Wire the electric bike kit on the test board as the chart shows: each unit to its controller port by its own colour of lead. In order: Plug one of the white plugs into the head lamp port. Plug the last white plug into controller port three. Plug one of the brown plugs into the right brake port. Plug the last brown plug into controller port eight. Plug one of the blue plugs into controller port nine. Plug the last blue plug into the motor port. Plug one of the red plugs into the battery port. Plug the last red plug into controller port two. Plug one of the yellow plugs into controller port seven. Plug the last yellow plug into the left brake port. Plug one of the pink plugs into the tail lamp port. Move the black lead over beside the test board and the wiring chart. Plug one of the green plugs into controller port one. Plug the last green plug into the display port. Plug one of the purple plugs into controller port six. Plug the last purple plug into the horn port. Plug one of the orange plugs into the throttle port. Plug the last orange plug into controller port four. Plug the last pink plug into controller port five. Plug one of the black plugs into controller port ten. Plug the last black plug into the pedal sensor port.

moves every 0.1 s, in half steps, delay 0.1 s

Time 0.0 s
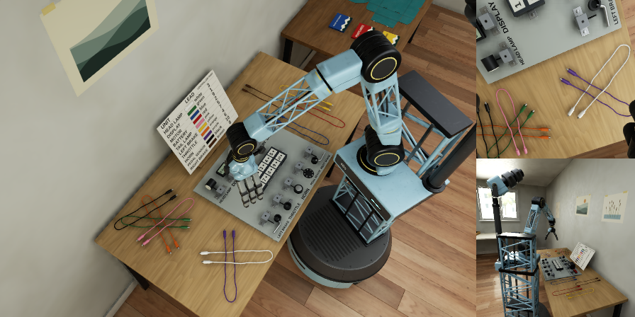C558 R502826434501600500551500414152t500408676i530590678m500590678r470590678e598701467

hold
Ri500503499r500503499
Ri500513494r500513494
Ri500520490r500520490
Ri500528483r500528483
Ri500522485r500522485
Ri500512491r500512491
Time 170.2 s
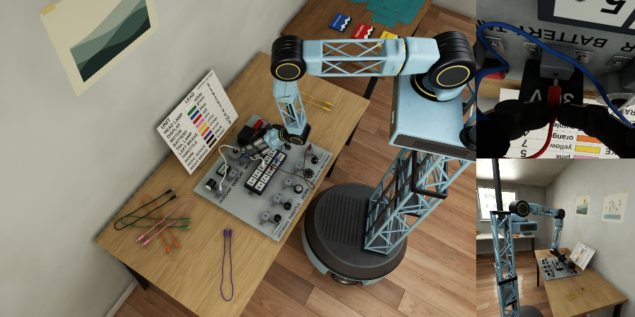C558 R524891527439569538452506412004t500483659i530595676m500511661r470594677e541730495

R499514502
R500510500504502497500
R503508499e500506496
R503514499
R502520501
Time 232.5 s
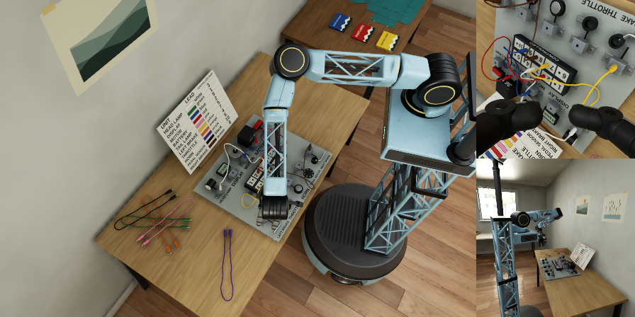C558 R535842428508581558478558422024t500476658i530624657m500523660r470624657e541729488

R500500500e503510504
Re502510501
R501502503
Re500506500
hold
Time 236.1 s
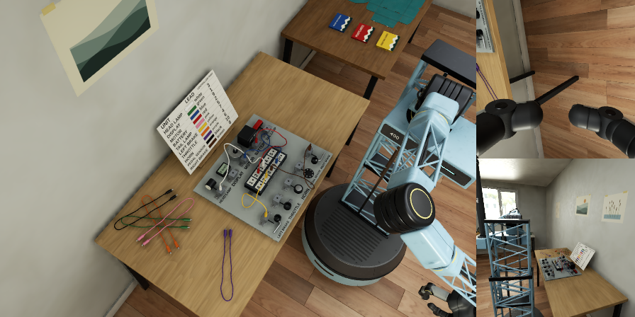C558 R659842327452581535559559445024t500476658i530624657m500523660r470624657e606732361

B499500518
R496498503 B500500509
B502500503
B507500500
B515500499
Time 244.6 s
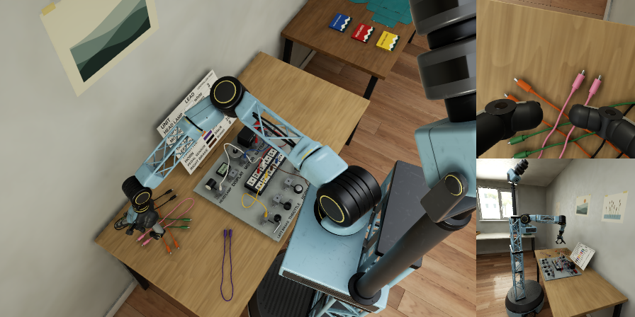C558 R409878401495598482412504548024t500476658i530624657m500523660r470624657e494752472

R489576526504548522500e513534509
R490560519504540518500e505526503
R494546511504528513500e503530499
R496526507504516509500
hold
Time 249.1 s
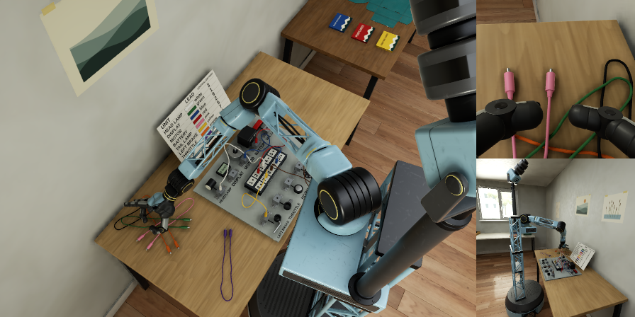C558 R404896416443572460432487573023t500476658i530624657m500522660r470624657e519771488

hold
hold
R501500498
R500500496
hold
hold
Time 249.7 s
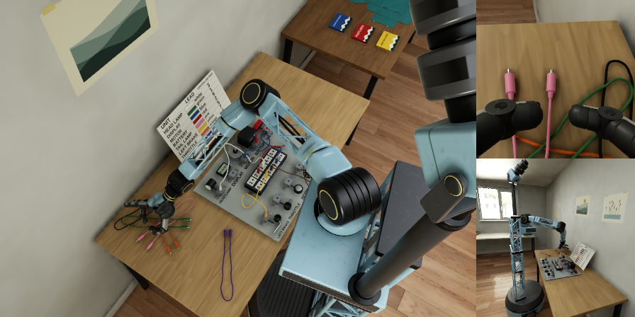C558 R404896416443572460433487573023t500476658i530624657m500522660r470624657e520772488

R499500502
hold
R500506496500496500500
R497512489500490500500
R487510491500486500500e391406441
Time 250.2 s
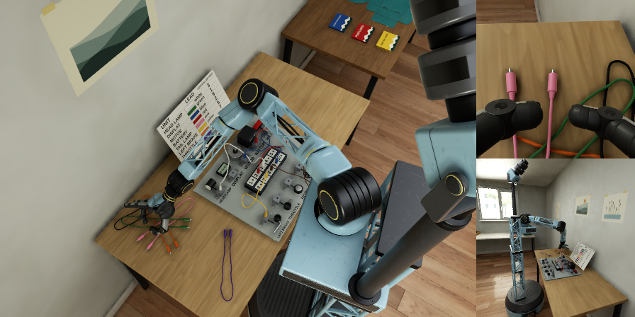C558 R404897415444571458431487571023t500476658i530624657m500522660r470624657e518770487

R481508493500486500500e389412428
R482508491500484500500e403436427
R481516488500478500500
R478522482500472500500
R474524477500472500500
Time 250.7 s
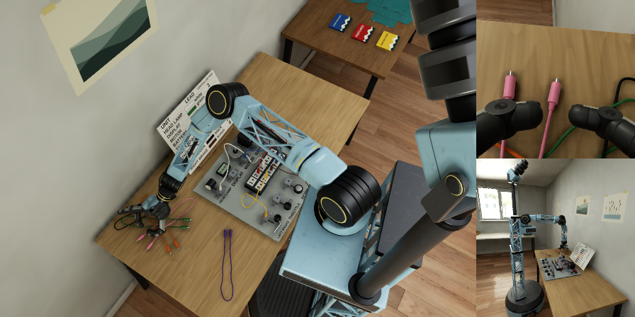C558 R400901413451571449420487559023t500476658i530624657m500522660r470624657e491753469

R482528484501478498500e460526452
R491530491503488499500e487532482
R498528499502496501500
R499522497
R496510498500500500500
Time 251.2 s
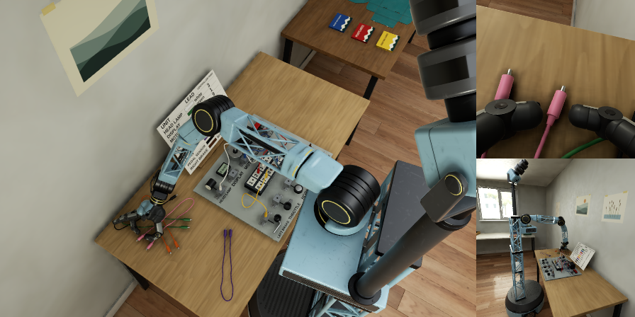C558 R396909409459571443413487547023t500476658i530624657m500522660r470624657e480758457

hold
R502502501
hold
hold
Rt500502500m500497500
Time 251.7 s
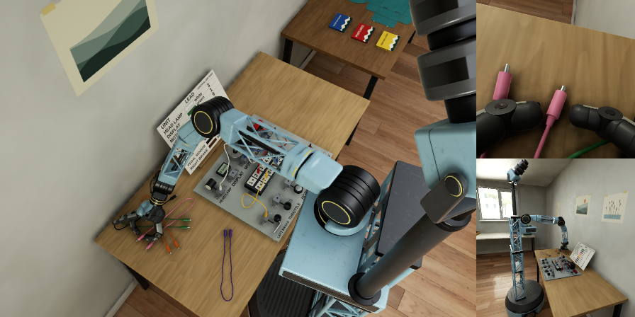C558 R396909409459571443413487547023t500476658i530624657m500522660r470625657e480758456

Rt500505500m500495500
Rm500495500
Rt500504500m500495500
Rt500503500m500495500
Rt500503500m500495500
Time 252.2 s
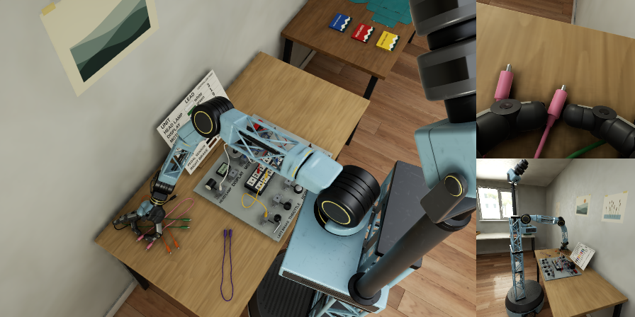C558 R396909409459571443413487547013t500481658i530624657m500517660r470625657e480758456

Rt500504500m500495500
Rt500504500m500495500
Rt500501499m500497499
Rt500503498i500497502m500494497r500497503
R500496500t500504498i500495504m500493496r500495505
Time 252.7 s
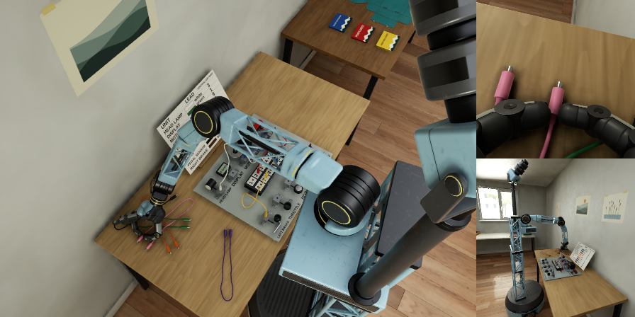C558 R396909409459571443413487547006t500483658i530624657m500512661r470625657e480758457

R500480500t500504498i500494505m500492496
R500460500t500505497i500495504m500491495
R500438500i500494504r500498502e504444509
R500428500t500506496i500495504m500490494r500498502e507434508
R500438500e506444505
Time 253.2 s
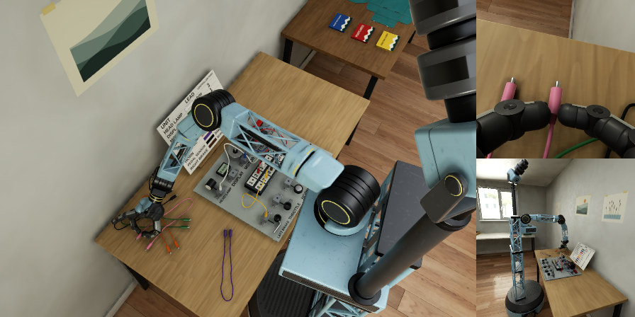C558 R396899409459571444413487547005t500483658i530615664m500512661r470620661e480751458

R500458500t500507496i500497503m500488493r500498502e502464501
R497478501e499478497
Rt500508496i500497502m500487493r500498501
Rt500508495i500499501m500486492r500499501
hold
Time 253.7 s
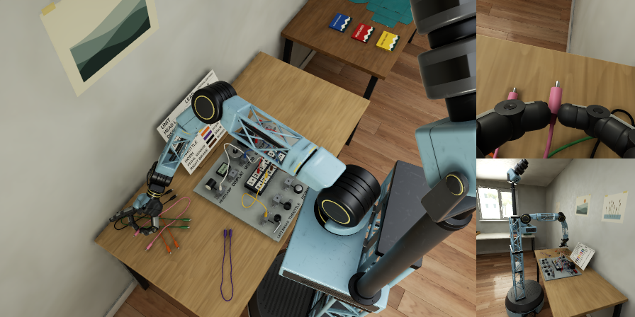C558 R396892409459571443413487547005t500484658i530611668m500512661r470614666e481742458

R502498501t500509495i500499501m500485491r500502499
R509488505503498506500t500510494i500501499m500484490
R519476507506494514500
R529464513509492521500i500501499m500482489r500499501e558484562
R539454516511490526500t500511494i500497502r500497502e573482572
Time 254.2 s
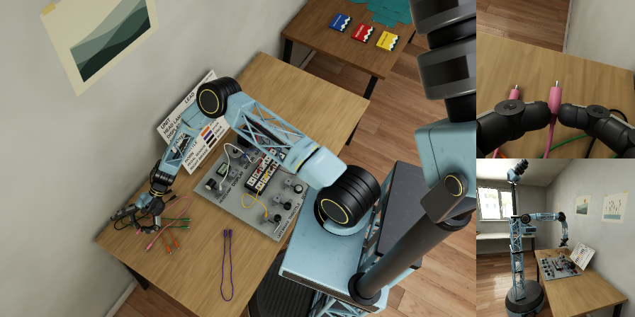C558 R399888411456570444413479544005t500484658i530612667m500512661r470615665e485741463

R544448516514490530500t500511493i500496503m500481488e585488578
R544446516513488532500e594494579
R545444517511486531500t500512492i500497502m500480487r500497502e594500571
R550440521510484532500t500513492i500499500r500496503e588488560
R557430525510482537500i500499500m500479486r500496503e577464543
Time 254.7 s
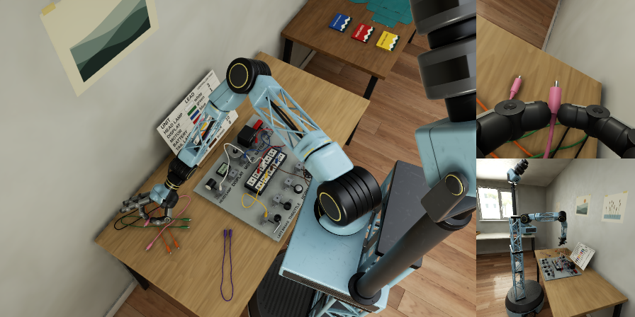C558 R410874415443563447418451530005t500483658i530608670m500512661r470611668e508738483

R565422527509478539500t500514491i500498501m500478485e575452534
R568416529509474539500i500495503r500500499e576450531
R569412532506470539500t500515491i500494503m500477484r500501499e573444525
R571410533503470538500i500495503m500476484r500499500e564444515
R572410531500470538500t500515490i500495502m500476483r500494503
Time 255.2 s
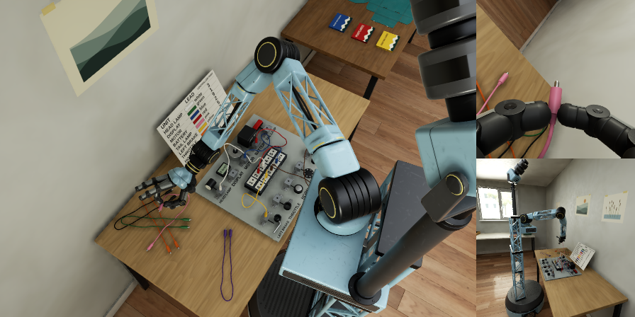C558 R427851422436547439437423508005t500484659i530602673m500512661r470608670e531727493

R573410529500468538500t500516489i500495502m500475482
R570410530497468537500r500493504e546454502
R562404528494466533500i500497502r500493503e544452498
R552398525494466529500e526448489
R540390519493464521500i500498501r500495502e508438480
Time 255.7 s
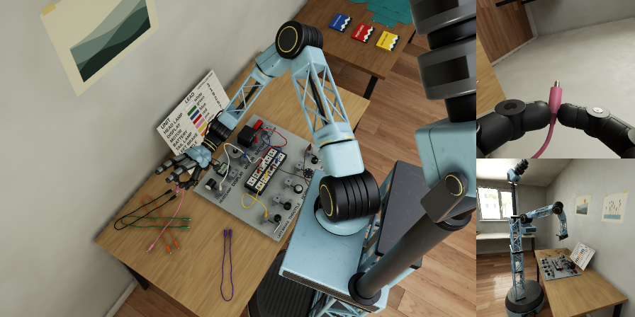C558 R445825430442526423465406495005t500484659i530597675m500512661r470598675e547712495

R523386512494464512500e491430470
R511382506495464506500e477426461
R501384503496464503500e473428457
R498388499497466501500e472438458
R496406500498472499500e477452466
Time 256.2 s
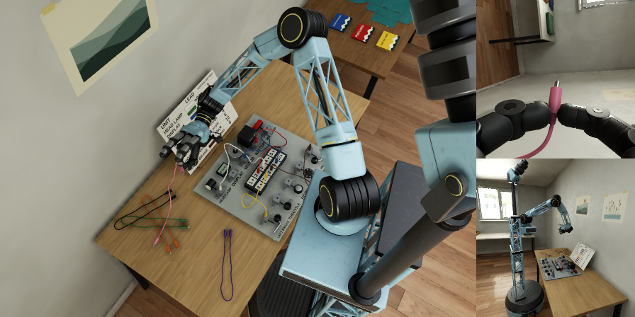C558 R450795432465519408477403489005t500484659i530595676m500512661r470595676e547693486

R498432499498478499500e483470476
R500448500498486499500e491478482
R498448499e502472483
R499448497e508470484
R499452497e508472484
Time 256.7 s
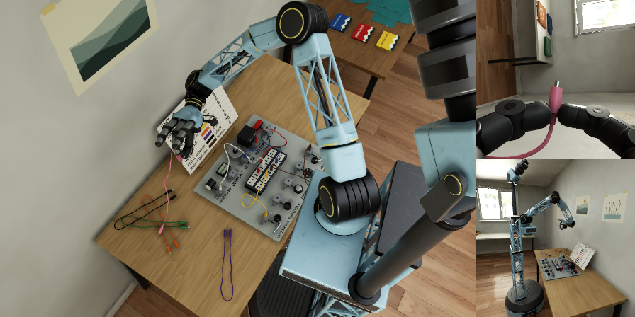C558 R450776432477519405478403486005t500484659i530595676m500512661r470595676e545680478

R500460500e507476486
R502464501e509480487
R502466501e511482488
R500462500e509480487
R500460500e507478486
